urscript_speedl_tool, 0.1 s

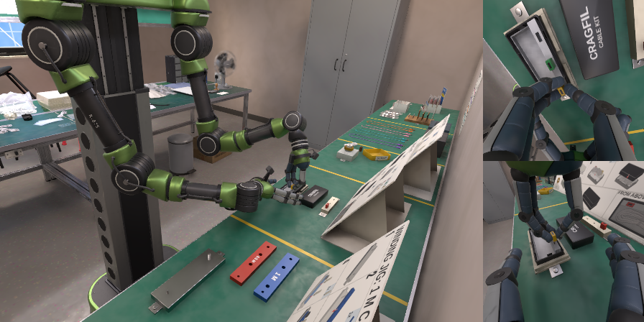R 185 535 903, 82 31 48, 51 0 -86, 126, tips 0 -75 146, 12 74 147, -12 74 147. L 224 536 945, -6 100 4, 39 6 -92, 0, tips 0 9 146, 12 -7 146, -12 -9 147. Base. Camera 596, 2 43 90, 100 -5 0

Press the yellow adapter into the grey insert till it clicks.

speedl(in_tool([0.000, 0.000, 0.000, 0.00, 0.00, 0.00]), a=5) # right
rq_move(0) # right
set_thumb([0.000, 0.000, 0.000]) # right
set_index([0.000, 0.000, 0.000]) # right
set_middle([0.000, 0.000, 0.000]) # right
speedl(in_tool([-0.001, 0.000, 0.006, -0.03, -0.08, 0.05]), a=5) # left
rq_move(254) # left
set_thumb([0.000, 0.000, 0.000]) # left
set_index([0.000, 0.000, 0.000]) # left
set_middle([0.000, 0.000, 0.000]) # left
set_base([0.000, 0.000, 0.00])
